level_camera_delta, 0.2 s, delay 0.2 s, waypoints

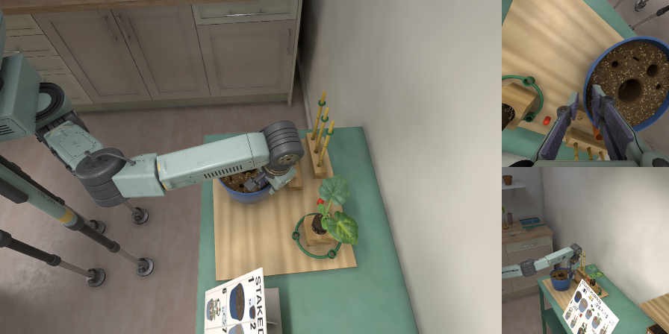R 21 747 373, -10 99 12, -62 -16 77, 22. Base. Camera 881, -3 87 50, 100 4 0

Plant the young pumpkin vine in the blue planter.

R501491499500499500539 B500500500
